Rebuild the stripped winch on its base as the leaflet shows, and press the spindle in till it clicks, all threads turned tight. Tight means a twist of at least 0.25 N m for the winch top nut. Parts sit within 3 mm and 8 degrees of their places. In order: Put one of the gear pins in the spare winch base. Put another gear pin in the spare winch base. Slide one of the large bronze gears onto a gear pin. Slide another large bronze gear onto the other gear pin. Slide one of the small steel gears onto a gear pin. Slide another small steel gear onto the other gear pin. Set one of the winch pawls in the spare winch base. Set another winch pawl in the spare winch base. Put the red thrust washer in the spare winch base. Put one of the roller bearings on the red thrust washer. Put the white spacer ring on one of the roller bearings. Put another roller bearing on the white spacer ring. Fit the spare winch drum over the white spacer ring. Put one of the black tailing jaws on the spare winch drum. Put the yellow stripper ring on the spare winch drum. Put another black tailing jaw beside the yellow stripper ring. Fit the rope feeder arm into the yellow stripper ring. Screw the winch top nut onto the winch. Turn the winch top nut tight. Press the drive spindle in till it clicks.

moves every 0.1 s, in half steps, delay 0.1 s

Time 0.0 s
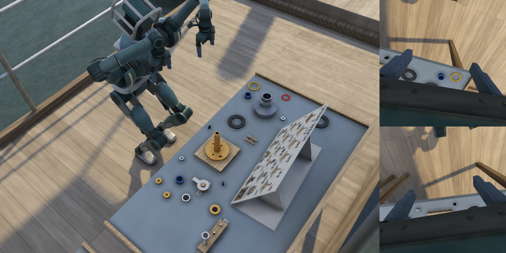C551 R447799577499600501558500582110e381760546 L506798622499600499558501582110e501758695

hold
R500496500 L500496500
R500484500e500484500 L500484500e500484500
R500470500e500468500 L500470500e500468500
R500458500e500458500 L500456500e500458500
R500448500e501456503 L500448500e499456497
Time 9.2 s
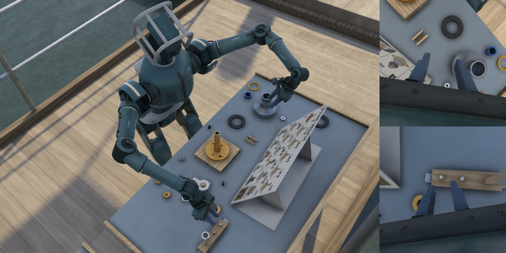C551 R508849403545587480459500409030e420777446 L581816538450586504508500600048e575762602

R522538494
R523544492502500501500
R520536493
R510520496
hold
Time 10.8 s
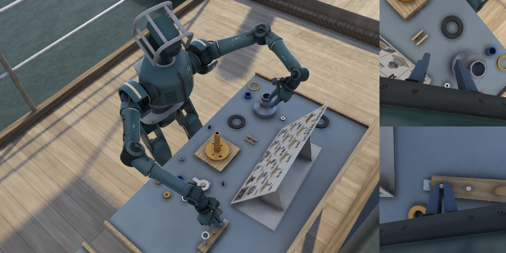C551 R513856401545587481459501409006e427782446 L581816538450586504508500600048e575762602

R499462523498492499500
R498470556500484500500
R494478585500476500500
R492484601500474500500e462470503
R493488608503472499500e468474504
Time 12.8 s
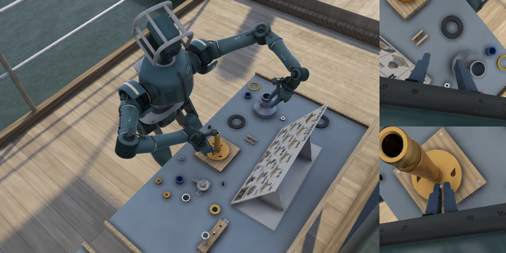C551 R508848493544587521541501409006e424770447 L581816538450586504508500600048e575762602

hold
hold
R499508497
R497518497
R496522498
R498520499
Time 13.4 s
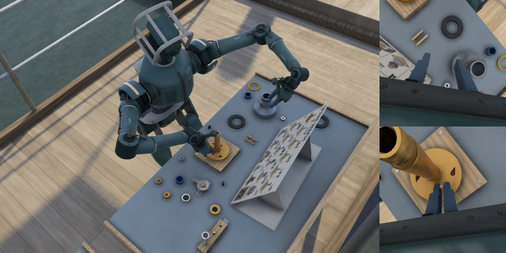C551 R508850492545587521540501409006e424771447 L581816538450586504508500600048e575762602

hold
R500504500
hold
hold
R500500500500500500510
R500500500500498500509
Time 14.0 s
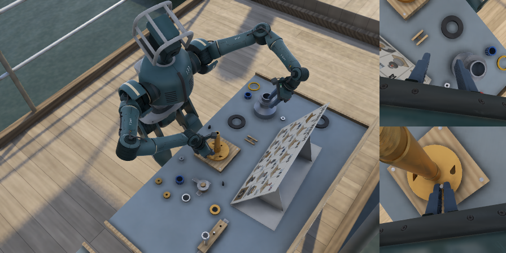C551 R508852492545587521540501409006e425773447 L581816538450586504508500600048e575762602

hold
hold
hold
hold
hold
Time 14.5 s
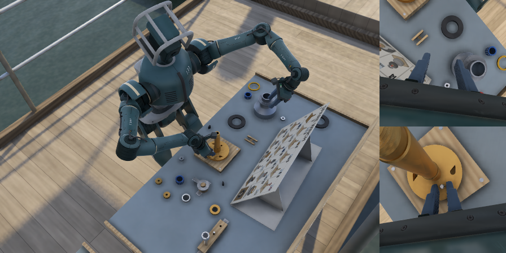C551 R508852492544587521541501409015e425773447 L581816538450586504508500600048e575762602

hold
hold
hold
hold
hold
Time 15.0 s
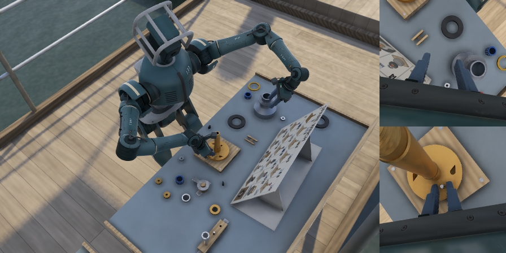C551 R508852492544587521541501409015e425773447 L581816538450586504508500600048e575762602

hold
hold
R491482496e486484503
R482464490500502500500
R482462477500508500500
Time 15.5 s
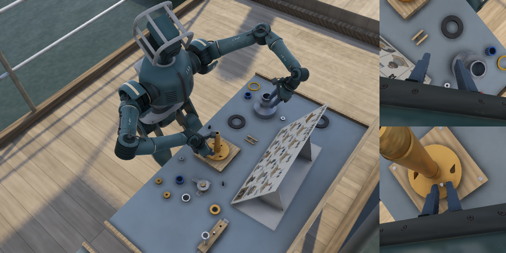C551 R506850492544587521541501409015e423772447 L581816538450586504508500600048e575762602

R486472461500516500515
R488482436500524500500
R490490415500532500500
R494494406500536500500e460500502
R496496403498538499500e466498503
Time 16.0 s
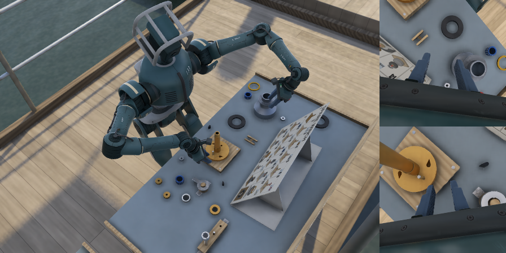C551 R503844476548587511521501402030e411770448 L581816538450586504508500600048e575762602

R498498403498536499500
R497500401500536500500e477522499
R498502402500536500500e484524497
R496502403500538500500e492512499
R498502403500538500500
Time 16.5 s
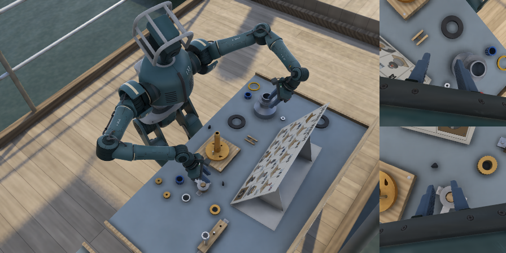C551 R502844449549587494486501401030e404773448 L581816538450586504508500600048e575762602

R498502403497536501500
R499504404497536501500
R499504404500536500500
R500504402500536500500
R500504402498536499500e532500496
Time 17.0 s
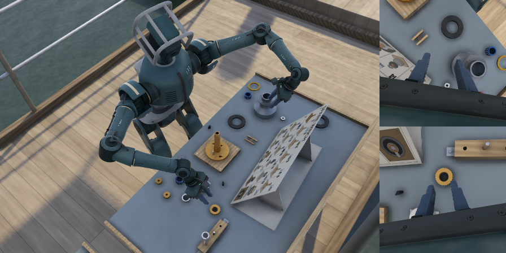C551 R502844422544587478453501412030e406775447 L581816538450587504508500600048e575762602

R499508404498538499500e538500497
R500510409498536499500
R502512425500530500500
R506514446500522500500
R504510471498512499500
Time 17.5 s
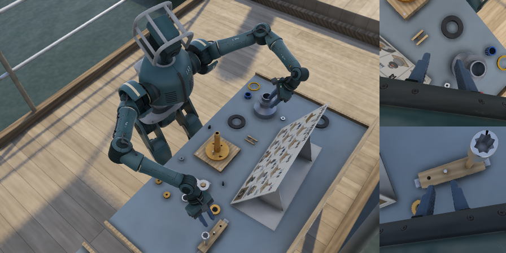C551 R502847399535587465428502431030e416776446 L581816538450586504508500600048e575762602

hold
hold
hold
R510520491499500502500
R516540483
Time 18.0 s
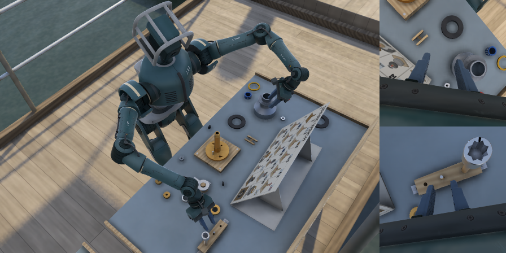C551 R502848396534587463425501433030e419777446 L581816538450586504508500600048e575762602

R518544484
R515534485
R508518492
R502506496
hold
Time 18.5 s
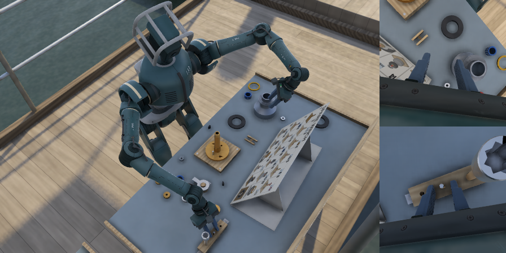C551 R506857392533587463425500433030e426783446 L581816538450586504508500600048e575762602

R500500500500498500470
hold
hold
hold
hold
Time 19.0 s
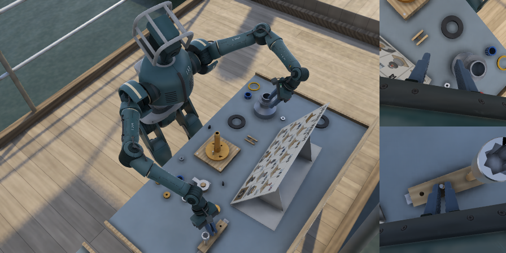C551 R506857392534587463426500433008e426783446 L581816538450586504508500600048e575762602

hold
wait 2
R500484500
R502466501500502500500
R502452505500504500500
R505448515500506500500
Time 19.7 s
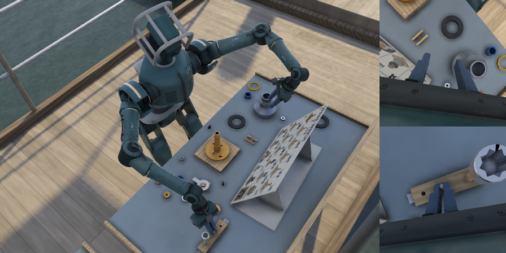C551 R506853392534587463426500433007e425782446 L581816538450586504508500600048e575762602

R515446537500510500500e501454507
R524446560500514500500e511450509
R532450579502518501500
R534460588502518501500
R537468592500518500500
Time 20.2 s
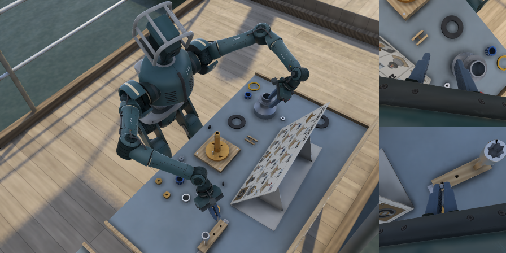C551 R511839405529587460419500442007e426771448 L581816538450586504508500600048e575762602

R536474594500518500500
R537478596500516500500
R537480596502516501500e553468525
R537482596502518501500
R535484595500518500500
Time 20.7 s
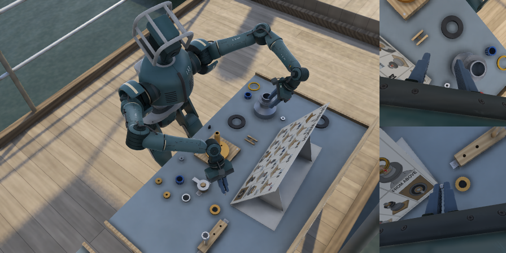C551 R520832430522587456410500456007e437762453 L581816538450586504508500600048e575762602

R533486597500518500500
R532488598500518500500
R529492599500518500500
R525494600500518500500e560484547
R520498602503518499500e559486551
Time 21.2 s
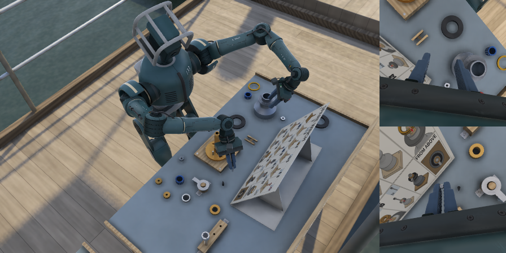C551 R529828457513587452404499472007e455757462 L581816538450586504508500600048e575762602

R515502602502518501500
R506508603500516500500
R500514602500516500500
R486524599500518500500
R475534596502518501500
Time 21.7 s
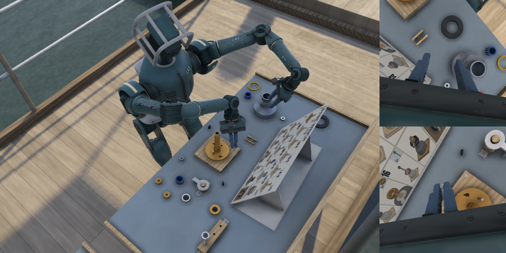C551 R532830485505587450401499488007e470755476 L581816538450586504508500600048e575762602

R465542587502518501500
R460548579500518500500
R461550557500516500500
R463548532502512501500
R474538500502510501500
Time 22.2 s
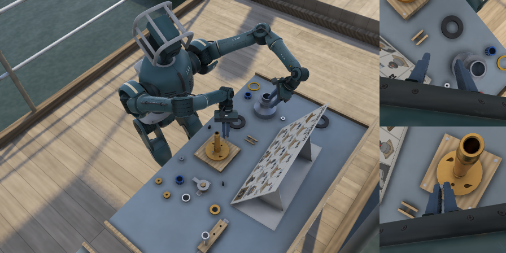C551 R523841507496586450400499505007e480760486 L581816538450586504508500600048e575762602

R484526480500508500500
R494512482
hold
hold
R500500500
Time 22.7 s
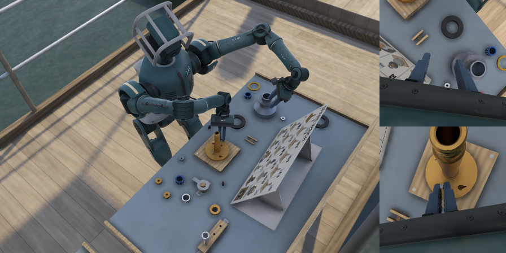C551 R519847505494587450401499510007e480762485 L581816538450586504508500600048e575762602

R500502500
R500512500
R499522502
R499524502501500498500
R500520500
R500512500
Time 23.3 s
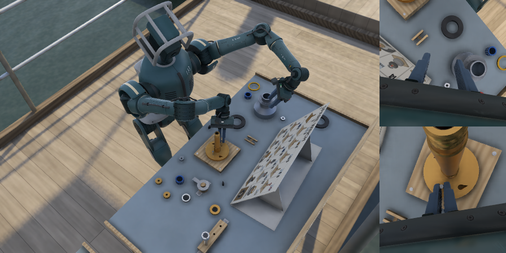C551 R519851505494587450401499510007e481764485 L581816538450586504508500600048e575762602

hold
hold
R500500500500500500510
R500500500500500500508
hold
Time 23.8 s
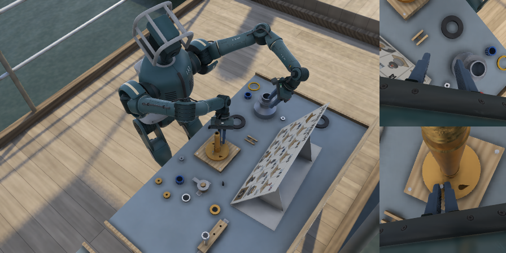C551 R519853505494587451401499511013e481765485 L581816538450586504508500600048e575762602

hold
hold
hold
hold
hold
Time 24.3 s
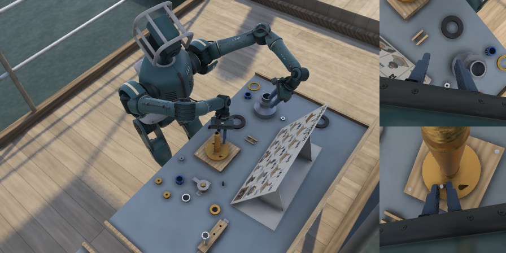C551 R519853505494587451401499511015e481765485 L581816538450586504508500600048e575762602

hold
hold
R500482511
R500462522
R492452525
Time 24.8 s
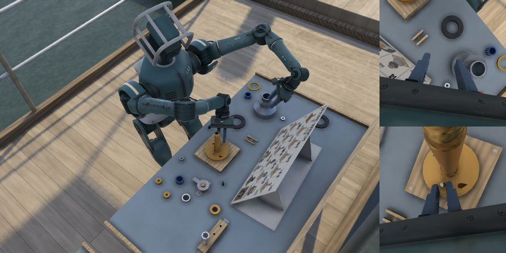C551 R519850507494587451401499510015e481764485 L581816538450586504508500600048e575762602

R478452521499502502500
R452464506499506502500e480464491
R429482489500506500500
R412500476500506500500
R404514466500506500500
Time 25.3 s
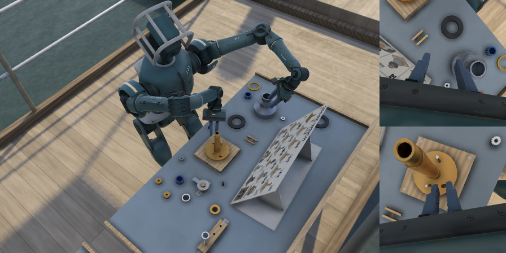C551 R507841509493587450401499514015e476756484 L581816538450586504508500600048e575762602

R402522459500506500500
R405524453501506503540
R413522444501506503540
R420520433500508500535
R426518423500508500500e427494452
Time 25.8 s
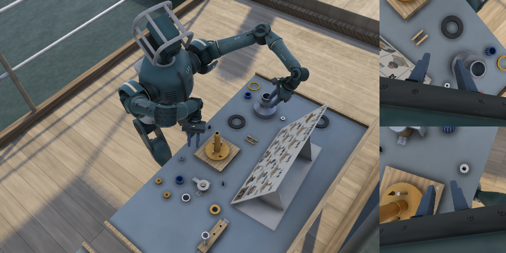C551 R481847496489587451402499519034e463754470 L581816538450586504508500600048e575762602

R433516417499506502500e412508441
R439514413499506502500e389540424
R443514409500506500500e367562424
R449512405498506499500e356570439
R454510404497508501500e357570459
